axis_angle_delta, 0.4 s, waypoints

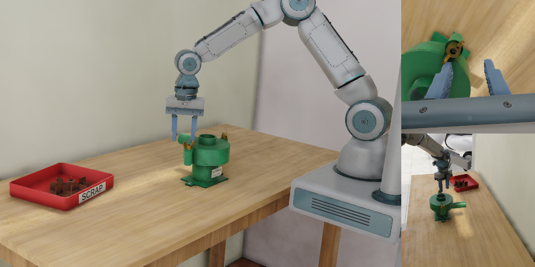R 510 275 148, 0 0 -100, 79 61 0, 43. Base. Camera -473 1437 574, 60 -76 -26, -77 -63 6

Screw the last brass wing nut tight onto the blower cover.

position: -2.2 1.1 0.0; rotation: -0.10 0.07 0.99 3.3; gripper: 4.4
base: 0.0 0.0 0.0
